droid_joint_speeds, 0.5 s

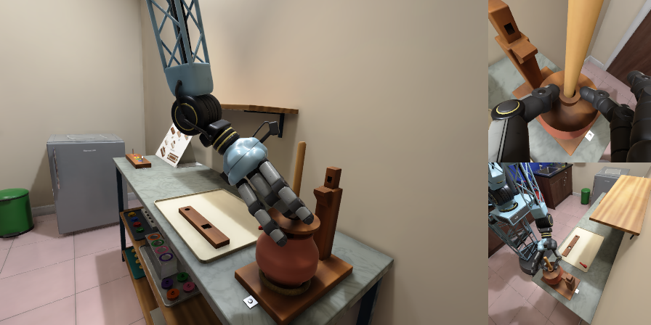R joints 11 34 -2 132 56 -42 74, 626 -290 193, 40 -67 -62, -84 -54 3, 29, tips 0 -27 175, 30 95 176, 0 25 177, -30 95 176. Torso joints 590. Camera 246 -513 377, 70 68 -23, 71 -70 7

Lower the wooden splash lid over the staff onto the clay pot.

[-0.01, 0.04, 0.00, -0.01, 0.00, -0.01, 0.01, 0.91, 0.000, -0.014, 0.005, 0.000, 0.000, 0.000, 0.000, 0.016, 0.006, 0.000, 0.000, 0.000, 0.000]
